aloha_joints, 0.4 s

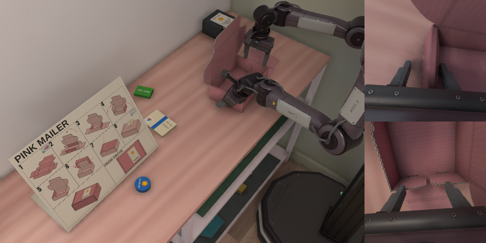R joints 16 -3 -5 75 -45 -92 -38, 503 -117 80, 0 0 -100, 100 -3 0, 77. L joints -1 11 -25 85 0 -45 30, 522 111 28, 56 -12 -82, 0 -99 14, 54. Torso joints 932. Base. Camera 108 1020 1076, 36 -53 -77, -83 -56 0
[-0.017, 0.183, -0.431, 1.476, -0.001, -0.792, 0.528, 0.49, 0.279, -0.055, -0.092, 1.310, -0.777, -1.602, -0.659, 0.70, 0.932, 0.000, 0.000, 0.000]

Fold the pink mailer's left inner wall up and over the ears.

[0.043, 0.208, -0.578, 1.451, 0.197, -0.870, 0.449, 0.13, 0.289, -0.043, -0.106, 1.272, -0.767, -1.581, -0.658, 0.70, 0.931, 0.000, 0.000, 0.000]
